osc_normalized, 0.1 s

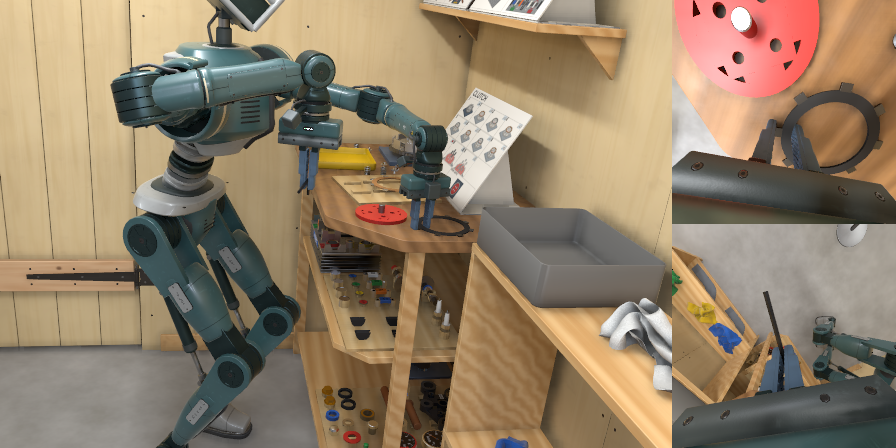R 381 -356 1027, 0 0 -100, -99 -13 0, 4. L 551 6 852, 0 1 -100, 77 63 0, 23. Base. Camera 758 -1472 1388, -25 90 -35, 95 30 7

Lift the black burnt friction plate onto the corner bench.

[0.000, 0.000, 0.000, 0.000, 0.000, 0.000, 0.99, 0.001, -0.002, 0.006, -0.004, -0.002, -0.001, 0.33, 0.000, 0.000, 0.000]
